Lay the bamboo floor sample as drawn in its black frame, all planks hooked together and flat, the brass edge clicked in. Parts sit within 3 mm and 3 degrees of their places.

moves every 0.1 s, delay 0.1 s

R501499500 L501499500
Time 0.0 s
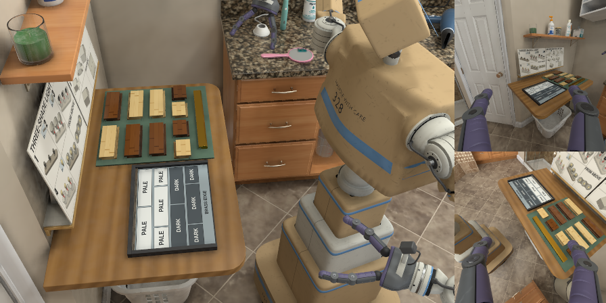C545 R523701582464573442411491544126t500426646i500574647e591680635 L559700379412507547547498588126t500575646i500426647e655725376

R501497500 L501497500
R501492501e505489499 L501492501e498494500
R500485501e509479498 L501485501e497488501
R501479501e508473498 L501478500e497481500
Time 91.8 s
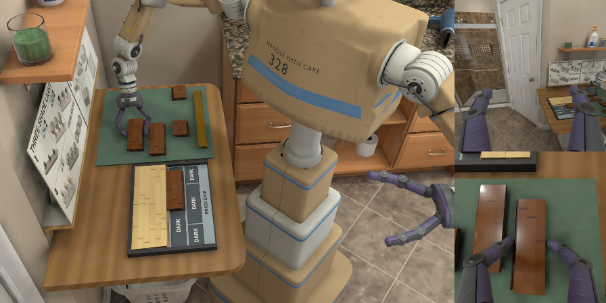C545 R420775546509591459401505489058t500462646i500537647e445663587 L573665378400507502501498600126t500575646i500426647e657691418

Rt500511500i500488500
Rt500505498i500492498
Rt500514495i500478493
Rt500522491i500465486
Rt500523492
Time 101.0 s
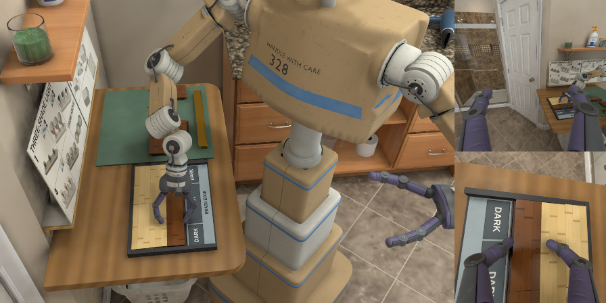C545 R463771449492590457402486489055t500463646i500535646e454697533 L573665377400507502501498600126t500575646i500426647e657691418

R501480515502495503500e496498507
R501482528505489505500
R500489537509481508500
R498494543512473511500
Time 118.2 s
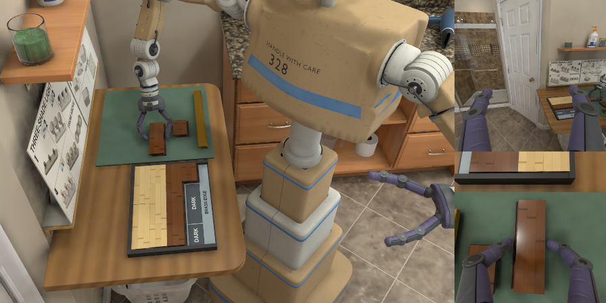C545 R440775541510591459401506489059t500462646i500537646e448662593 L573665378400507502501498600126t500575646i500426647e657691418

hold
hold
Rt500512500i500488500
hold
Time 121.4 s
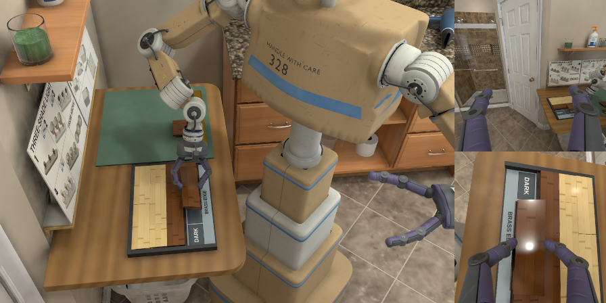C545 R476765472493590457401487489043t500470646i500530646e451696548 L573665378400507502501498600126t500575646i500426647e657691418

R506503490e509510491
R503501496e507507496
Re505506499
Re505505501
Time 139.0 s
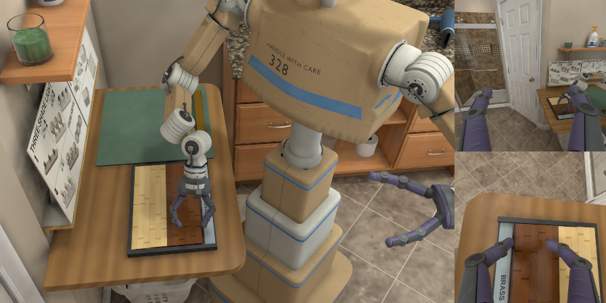C545 R477764441493589456402486489055t500464646i500535646e467705526 L573665377400507502501498600126t500575646i500426647e657692418

hold
hold
Rt500498501i500502501
Rt500489503i500511503
Rt500477503i500525503
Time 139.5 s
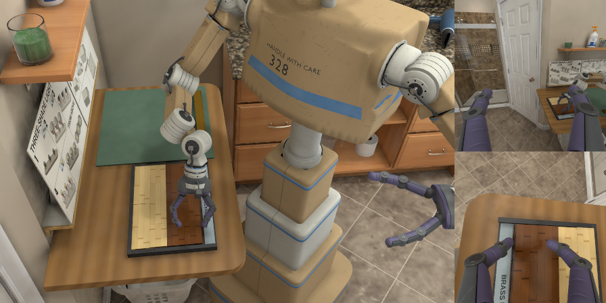C545 R477764441493589456402486489062t500460647i500539648e467705526 L573665377400507502501498600126t500575646i500426647e657692418

Rt500468500i500532500
Rt500474497i500527497
hold
Rt500494498
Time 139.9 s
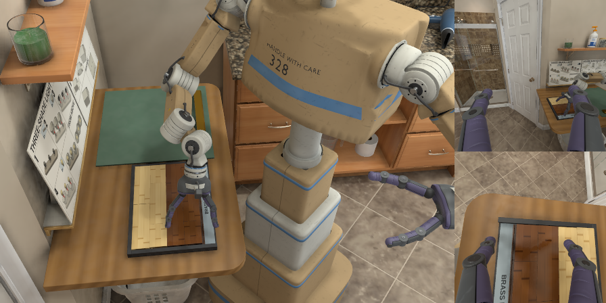C545 R477764441493589456402486489126t500427647i500572647e467705526 L573665377400507502501498600126t500575646i500426647e657692418

hold
hold
R500499511t500512500i500488500
R500498522t500513500e502508517
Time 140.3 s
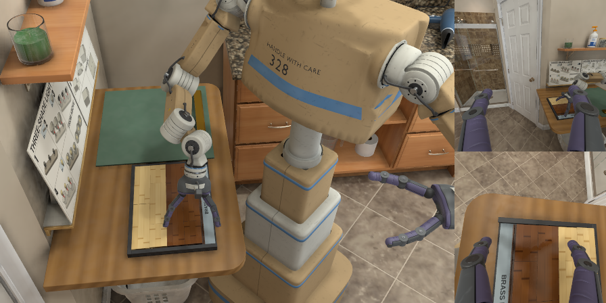C545 R477764442493589456402486489126t500428646i500571647e466706527 L573665377400507502501498600126t500575646i500426647e657692418

R501498536500500499500t500511500i500489500e503513530
R500498547t500507499i500490499
R499498554500500499500t500506500i500489500
R498498556501500498500t500506500i500489500
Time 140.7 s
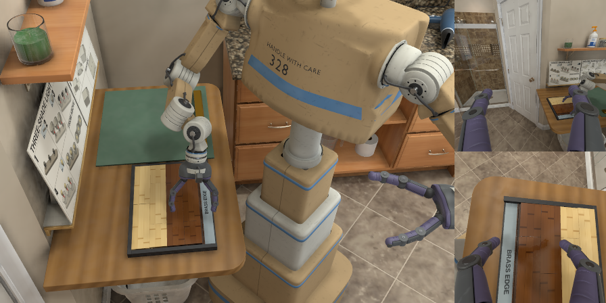C545 R477764460493589456401487489096t500442646i500555647e466710544 L573665378400507502502498600126t500575646i500426647e657692418

R495499557501500496500t500506500i500488499
R492499556501500494500t500507500i500489495
R488499556501500492500t500508500i500488490
R485499555502500491500t500508499i500487485
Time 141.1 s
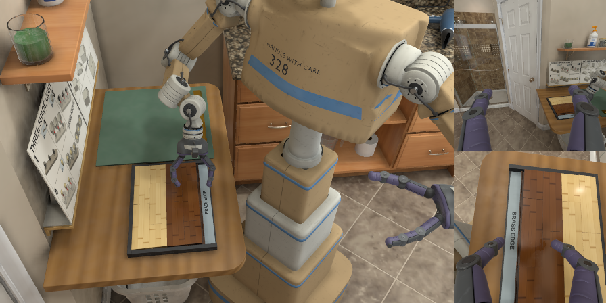C545 R474763483500590457401495489072t500450646i500540642e462705567 L573665377400507502502498600126t500575646i500426647e657691418

R483499555502500490500t500508496i500489489
R482498556501500490500t500508493i500497494
R484498554500500491500t500508490i500497498
R487498555501500492500t500512488e493450542
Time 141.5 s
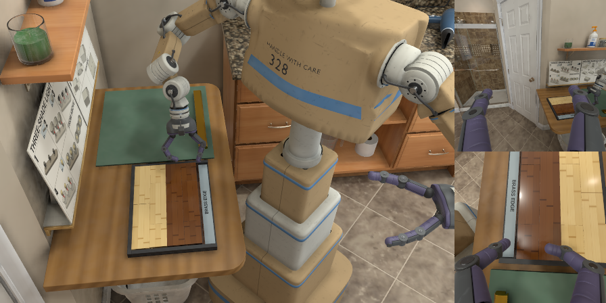C545 R467763506512590458401508489052t500462639i500530631e458690588 L573665378400507502502498600126t500575646i500426647e657691418

R491498556501500494500t500510491i500497500
R495498555500500496500t500505499i500496499
R500498556500500499500t500501504i500489496
R506498555499500501500t500496502i500501500e469423481
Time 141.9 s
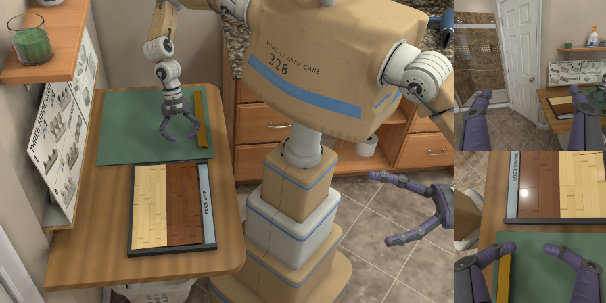C545 R465763529517590460402514490038t500470634i500525629e453662599 L573665378400507502502498600126t500575646i500426647e657691418

R514498556499499504500t500500496i500503501e473442471 Le500499501
R517498558499500507500t500502496e488471482
R520499560499501509500t500503497
R522500562499501509500t500503499i500499500
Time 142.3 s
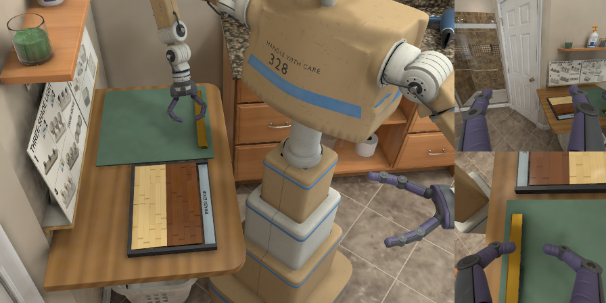C545 R471762553511590459401507488039t500471630i500527630e446646591 L573665377400507502501498600126t500575646i500426647e657691418

R519503561499501509500t500501499i500501500
R516507559499501507500
R512512551499500505500i500501500
R507514541
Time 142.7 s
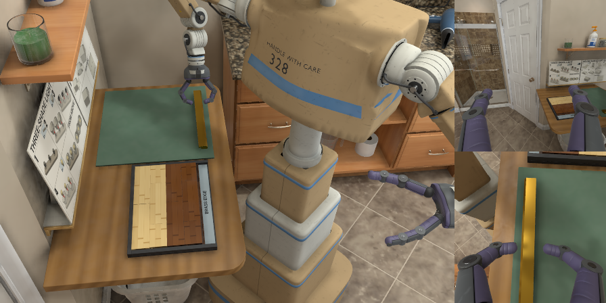C545 R477765576502590457401497488039t500472629i500528630e452653599 L573665378400507502502498600126t500575646i500426647e657691418

R504512529
R502507516
R501503508
R500501504
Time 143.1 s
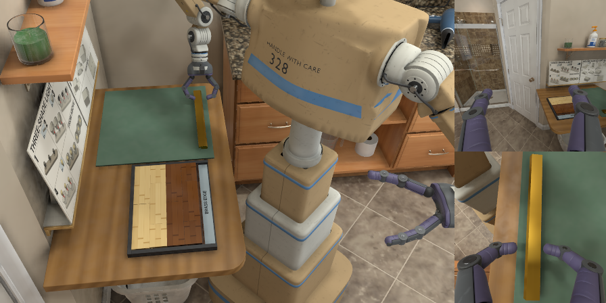C545 R477769584502590457401496488039t500472629i500528630e455656602 L573665378400507502502498600126t500575646i500426647e657691418

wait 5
R501499500
hold
R501500500
hold
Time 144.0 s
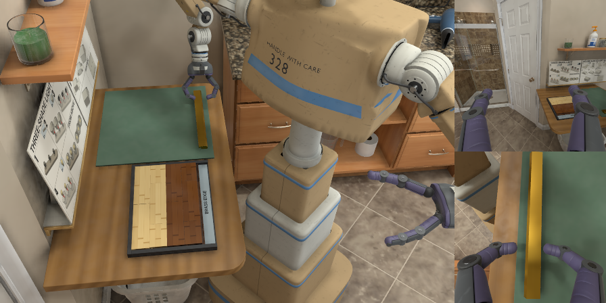C545 R477769585502590457401496489039t500472629i500528630e456656603 L573665378400507502501498600126t500575646i500426647e657691418

hold
R500501494
R500503487
R500506479
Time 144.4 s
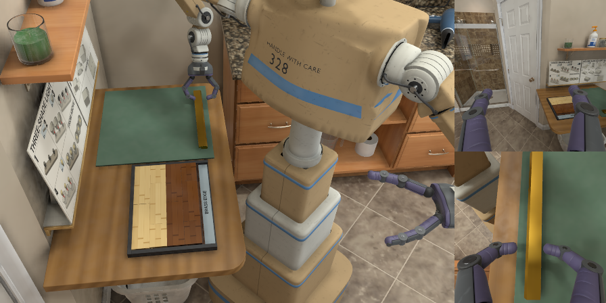C545 R477770583502590457401496489039t500472629i500528630e456657603 L573665378400507502501498600126t500575646i500426647e657691418

R500508475
R500508474
R500508474
R500510482
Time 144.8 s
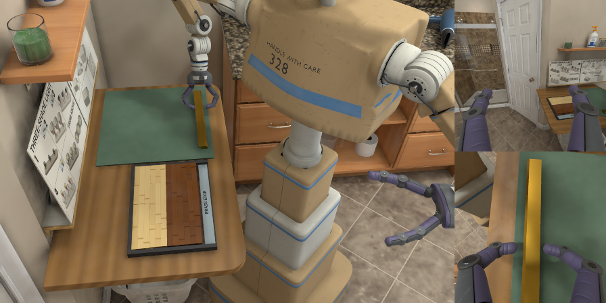C545 R477773572501590457401496489039t500472629i500528630e456659603 L573665378400507502501498600126t500575646i500426647e657691418

R500512490
R500512496
R500510499
hold
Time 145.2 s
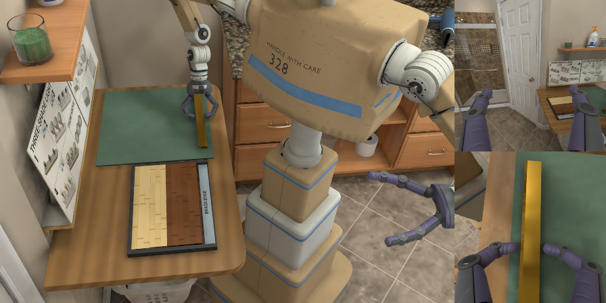C545 R477779568502590457401496489039t500472629i500528630e459663605 L573665378400507502502498600126t500575646i500426647e657691418

hold
R501499501
hold
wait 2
Rt500512500i500488500
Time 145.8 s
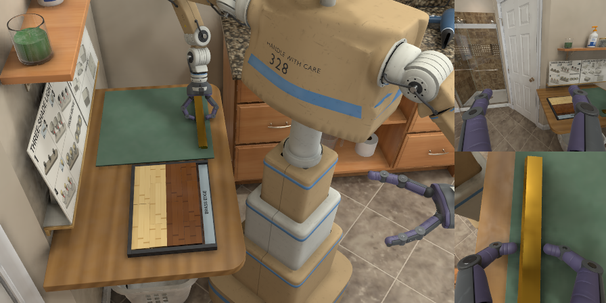C545 R477779568502590457401496489039t500472629i500528630e459663605 L573665378400507502501498600126t500575646i500426647e657691418

hold
Rt500499500i500499500
Rt500499499i500498497
Rt500502497i500493495
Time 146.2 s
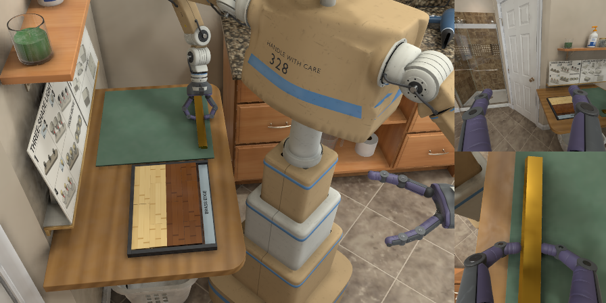C545 R477779568502590457401496489030t500476630i500523631e459663605 L573665378400507502501498600126t500575646i500426647e657691418

Rt500506497i500490495
Ri500492497
Rt500507498i500490497
hold
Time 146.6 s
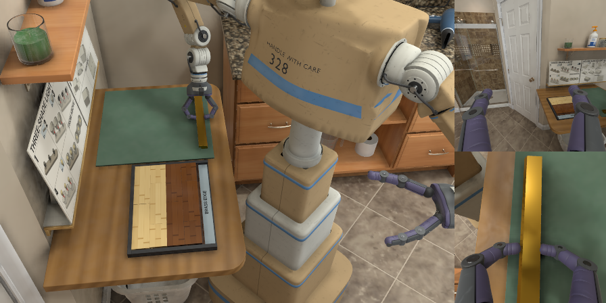C545 R477780568502590457401496489026t500478629i500521629e459663605 L573665378400507502501498600126t500575646i500426647e657691418

Rt500507498
hold
R500495501
R500488501
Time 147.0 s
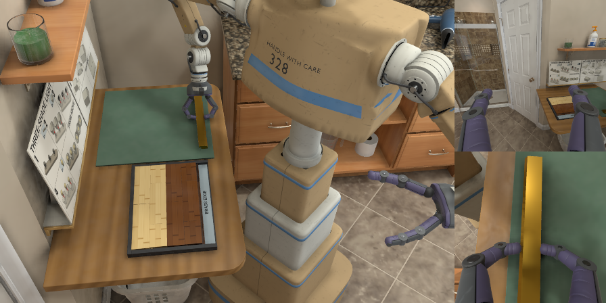C545 R477779568502590457401496489025t500479630i500521630e459663604 L573665378400507502501498600126t500575646i500426647e657691418

R501479497
R501473490
R502475479500500501500
R501484466499500502500
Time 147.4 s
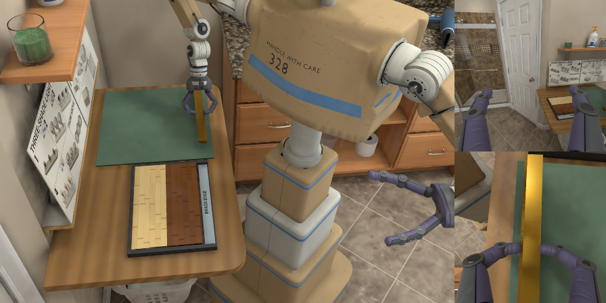C545 R477770564501591458401496489025t500479630i500521630e454656601 L573665378400507502501498600126t500575646i500426647e657691418

R498492455
R493497449499501498500
R487499446499501495500
R483499446500500493500
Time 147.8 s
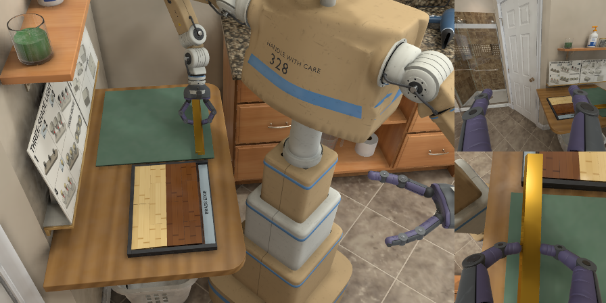C545 R475768543502590456401497490025t500479630i500521630e454659600 L573665378400507502501498600126t500575646i500426647e657691418

R482498447500500493500e501525495
R485498447500500494500e501535490
R493498448500500498500
R502498448499500503500
